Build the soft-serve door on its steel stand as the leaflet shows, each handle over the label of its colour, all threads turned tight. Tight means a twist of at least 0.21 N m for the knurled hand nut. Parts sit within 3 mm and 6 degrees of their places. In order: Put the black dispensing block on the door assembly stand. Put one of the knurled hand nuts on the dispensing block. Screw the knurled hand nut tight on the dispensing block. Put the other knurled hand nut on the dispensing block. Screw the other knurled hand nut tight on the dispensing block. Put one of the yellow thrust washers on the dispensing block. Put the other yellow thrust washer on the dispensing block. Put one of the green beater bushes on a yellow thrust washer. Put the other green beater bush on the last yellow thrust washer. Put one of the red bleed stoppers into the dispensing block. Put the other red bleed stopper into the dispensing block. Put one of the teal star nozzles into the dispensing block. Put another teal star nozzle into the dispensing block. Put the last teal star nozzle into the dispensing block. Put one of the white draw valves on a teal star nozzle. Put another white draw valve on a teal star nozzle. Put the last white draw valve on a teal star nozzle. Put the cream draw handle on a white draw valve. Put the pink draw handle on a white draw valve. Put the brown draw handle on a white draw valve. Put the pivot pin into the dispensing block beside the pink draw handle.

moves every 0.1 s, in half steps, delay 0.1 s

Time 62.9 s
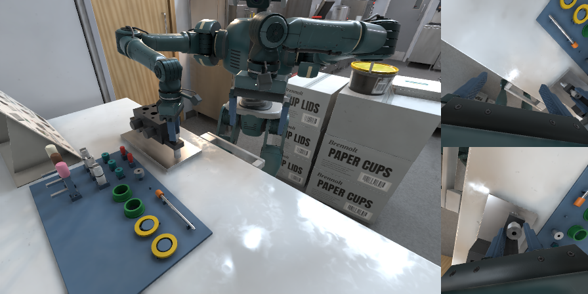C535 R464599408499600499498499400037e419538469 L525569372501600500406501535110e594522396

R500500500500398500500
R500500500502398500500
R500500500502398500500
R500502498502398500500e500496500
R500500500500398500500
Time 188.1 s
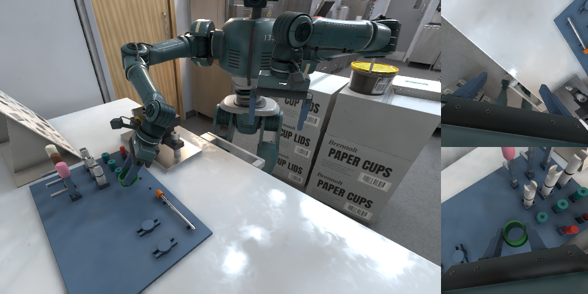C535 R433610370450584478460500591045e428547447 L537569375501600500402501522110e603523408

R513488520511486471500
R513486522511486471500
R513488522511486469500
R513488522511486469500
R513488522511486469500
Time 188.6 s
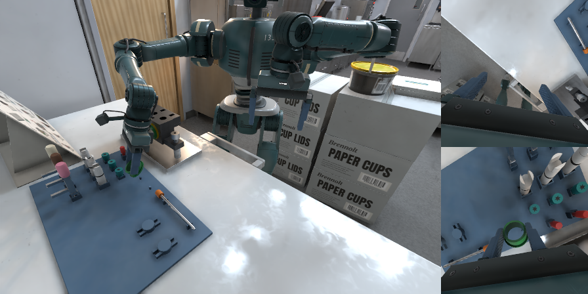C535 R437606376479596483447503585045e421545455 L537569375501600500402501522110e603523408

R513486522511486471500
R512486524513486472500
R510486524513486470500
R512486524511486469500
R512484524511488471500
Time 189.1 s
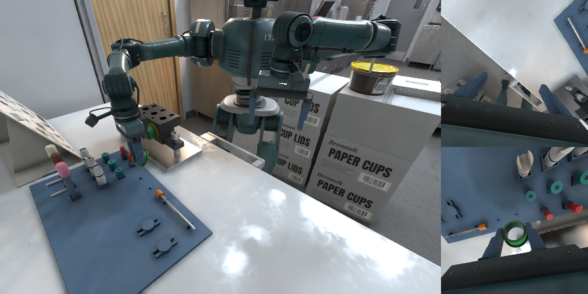C535 R440603382509599493438511577045e417546459 L537569375501600500402501522110e603523408

R511484522510488473500
R509486522510488473500
R507490517509490479500
R504492511506494487500
R503496505503496494500
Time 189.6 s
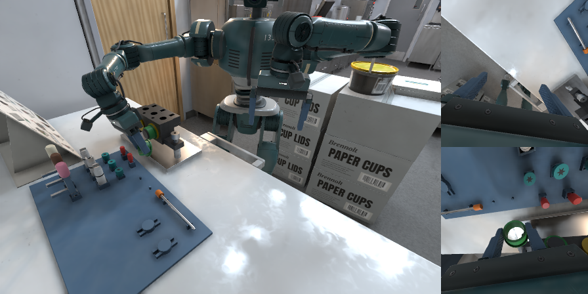C535 R443599388533594504433520571045e416548461 L537569375501600500402501522110e603523408

hold
hold
R500500500
hold
B497496500
B494490500
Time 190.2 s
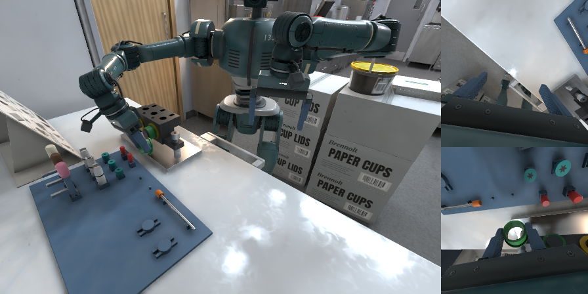C535 R444598389536593506432521571045e416548460 L537569375501600500402501522110e603523408

B490483500
B487477500
B485472500
B483469500
B482468500
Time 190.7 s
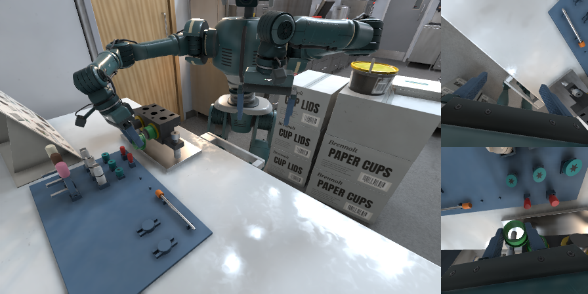C535 R435598397535593506432521571045e408548468 L529569382500600500402500522110e595523416

B482468500
B483469500
B484472499
B486476499
B490482500
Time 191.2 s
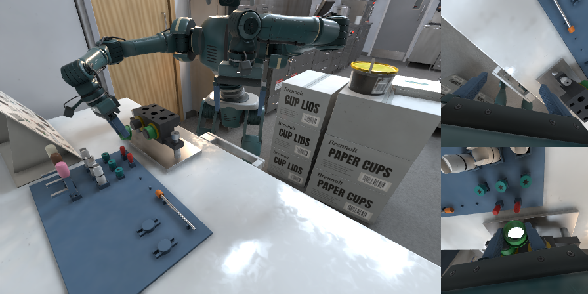C535 R420598410536593506432521571045e393548482 L514569396501600500402501522110e580523429

B494488501
hold
hold
hold
hold
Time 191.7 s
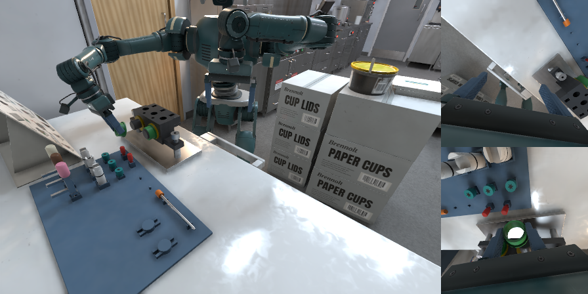C535 R415598414536593506432521571045e388548486 L509569400501600500402501522110e575523433

hold
hold
hold
R503502507503496492500
R506504513506494485500
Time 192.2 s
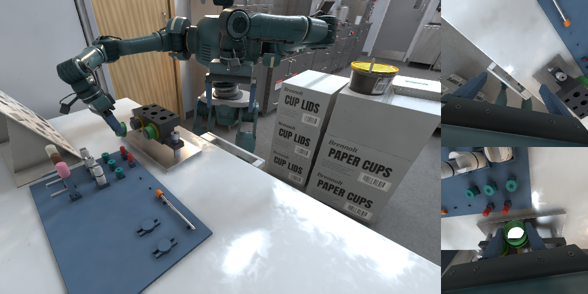C535 R415598414536593506432521570045e388548486 L509569400501600500402501522110e575523433

R509506518507490479500
R511508522508488475500
R511508522510488473500
R509506520510488475500
R508504515507492481500
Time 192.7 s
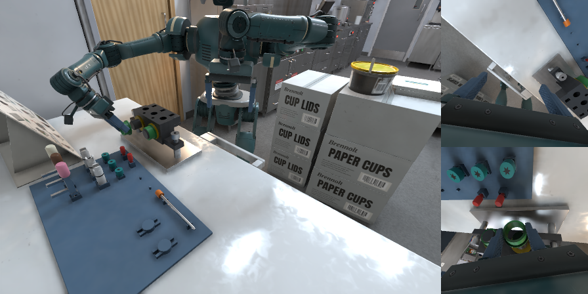C535 R418600420554582518431531565045e389553485 L509569400501600500402501522110e575523433

R504502511506496489500
hold
hold
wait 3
R502502500
hold
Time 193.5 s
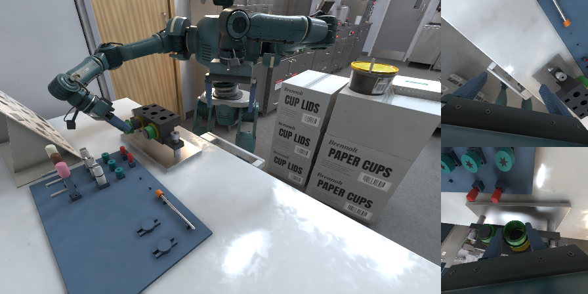C535 R419600421559577523431534564045e390554484 L509569400501600500402501522110e575523433

R500500500
hold
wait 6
R505500505500498498500
R512502512500496498500
R516502517
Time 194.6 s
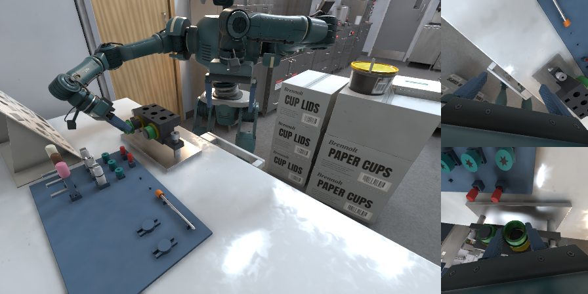C535 R419601422560577523431534564045e390555484 L509569400501600500402501522110e575523433

R516498517
R517500519
R519500519
R516500517
R511500510
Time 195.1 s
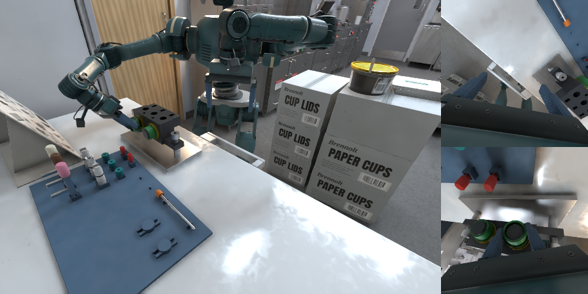C535 R424601427559577524430534563045e387555489 L509569400501600500402501522110e575523433

R505500505
hold
hold
R502500502500498498510
R502500502502498498508
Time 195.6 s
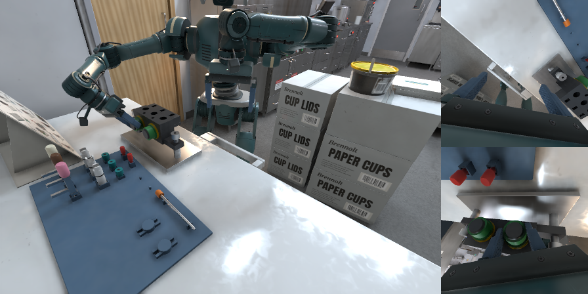C535 R425601428559577523431534563045e386555490 L509569400501600500402501522110e575523433

R502500502502500500500
R500500500
hold
hold
R487482494
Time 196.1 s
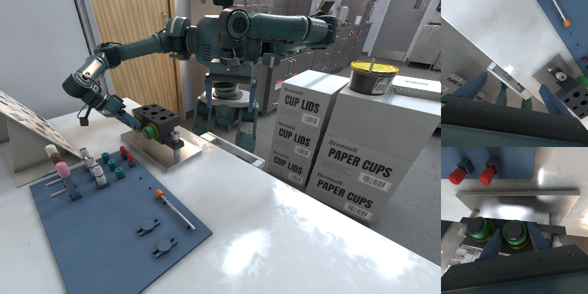C535 R425601428559577524430534563053e386555490 L509569400501600500402501522110e575523433

R474464488
R466454485
R464448486
R473442490
R487442494496494499500
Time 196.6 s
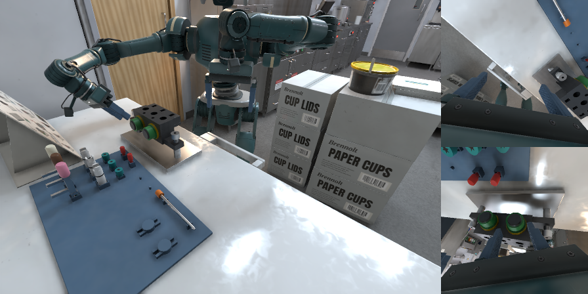C535 R417589425560577524431534563053e387551488 L509569400501600500402501522110e575523433

R494462497477470490500
R498488498456444481500
R500502500449432480500
R500502500447430479500
R500500500447432477500
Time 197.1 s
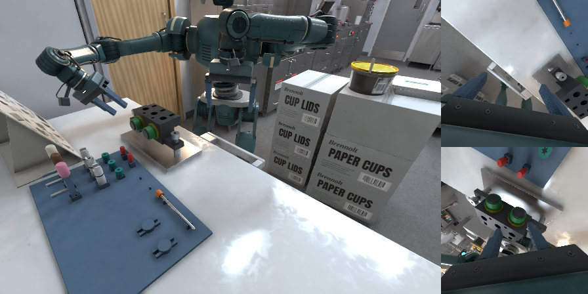C535 R416583425559577524419557515053e388549486 L509569400501600500402501522110e575523433

R500500500447432477500
R500500500447430477500
R502500500450434480500
R502500500470460487500
R500500500488486496500
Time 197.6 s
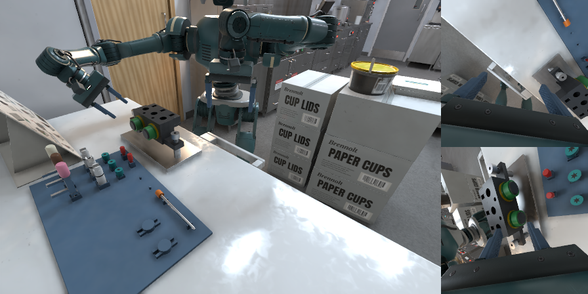C535 R416583425559577524446560441053e388552486 L509569400501600500402501522110e575523433

hold
hold
R502508490494494501497
R505516481487486504495
R509520471483482505500
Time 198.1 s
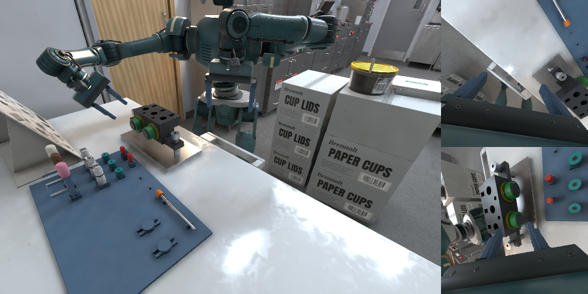C535 R417584423558578523450557434048e389552485 L509569400501600500402501522110e575523433

R510524465479478507496
R510526465477476506500
R510526465477476506497
R510526463476476508500
R510526463476476508497
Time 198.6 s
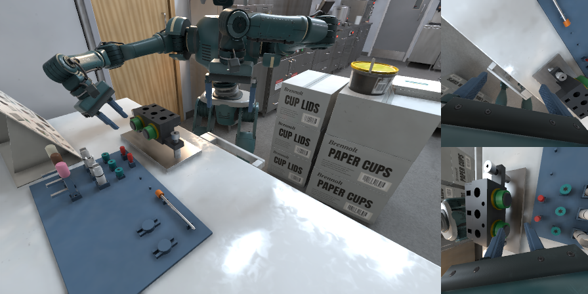C535 R419591414548586518463538415041e394553479 L509569400501600500402501522110e575523433

R512526463477476506500
R512526463477476506496
R510526463477476506500
R510524463477476506497
R510524463476478508500
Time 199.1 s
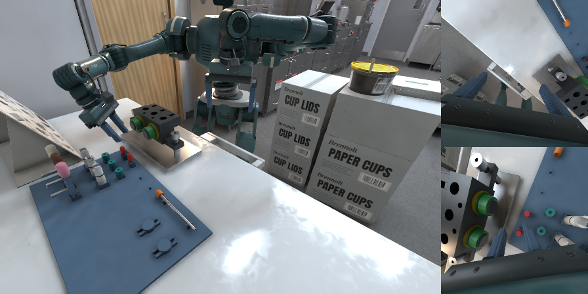C535 R422598403539592508483516403031e399554474 L509569400501600500402501522110e575523433

R509522467479480507500
R508516477483484503500
R504512485490490502500
R503506492496496501500
R500502498498498502500
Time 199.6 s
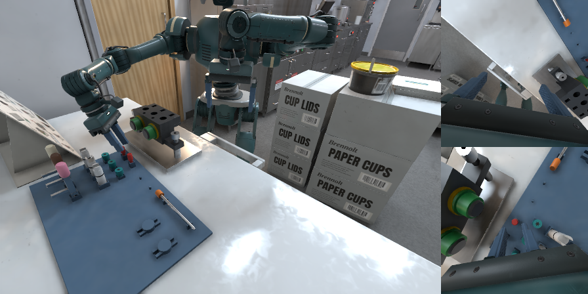C535 R424603397534594500498500400031e402555472 L509569400501600500402501522110e575523433

R500500500
hold
hold
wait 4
R506516499500502498500
R510532500
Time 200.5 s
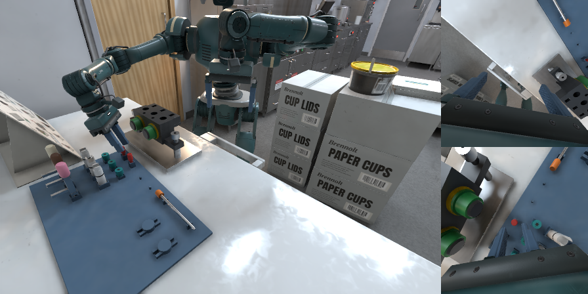C535 R425603396534594499498500400031e402555472 L509569400501600500402501522110e575523433

R514540500
R514538500
R510530500
R506518499
R504508501
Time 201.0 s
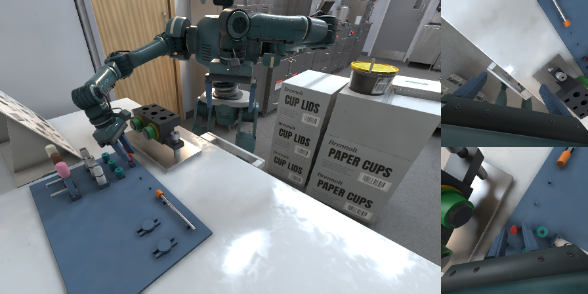C535 R428612396535594499497500400031e403560472 L509569400501600500402501522110e575523433

hold
R500500500
R500500500500500500469
hold
hold
hold
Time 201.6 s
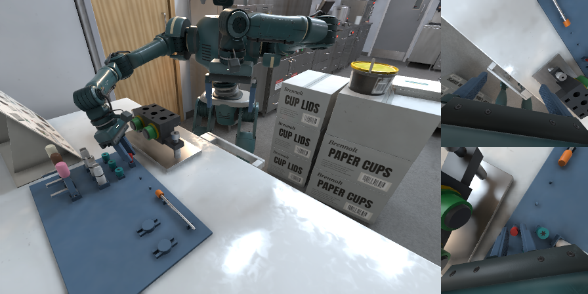C535 R428613396535594499497500400020e403560472 L509569400501600500402501522110e575523433

hold
hold
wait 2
R500476500
R500454500500504500500
R500444498500516500500
